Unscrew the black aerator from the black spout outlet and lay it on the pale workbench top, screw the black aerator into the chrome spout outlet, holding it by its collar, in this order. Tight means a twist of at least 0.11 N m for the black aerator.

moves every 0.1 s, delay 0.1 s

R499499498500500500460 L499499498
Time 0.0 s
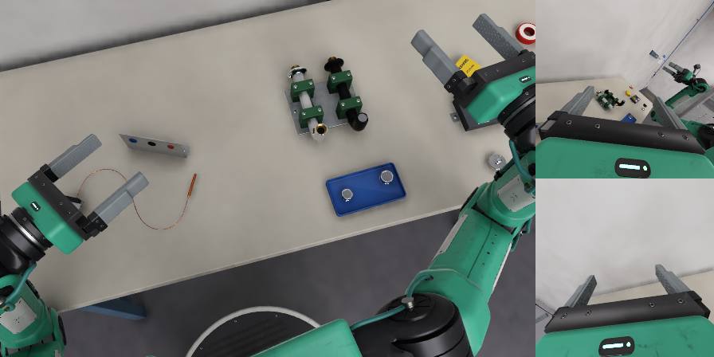C570 R559625347451507587584531545110e605711307 L449644308568508573570464439110e389728251

R499507499496501498460
R497520500491501496460
R496529501486502494464
R496533502484502493500e524492482
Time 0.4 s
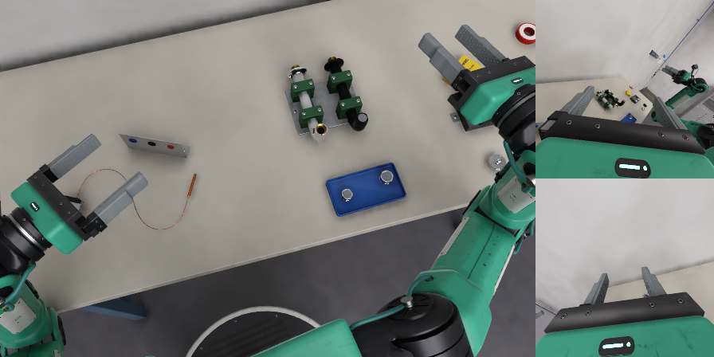C570 R558633347453521586586532539044e607710304 L449644308568508573570464439110e389728251

R496535501483502493500e530488476
R496536500482502492500e531483477
R496535500482502492500e527481481
R496535501483503493500e523481485
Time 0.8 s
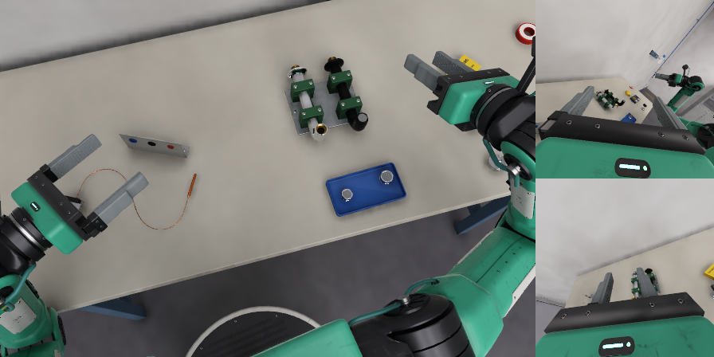C570 R556649348460548578591531528044e620704295 L449644308568508573570464439110e389728251

R496535501483503493500e524476485
R496535500483502492500e521474489
R497534499483502492500e515477495
R497534498483502493500e514475496
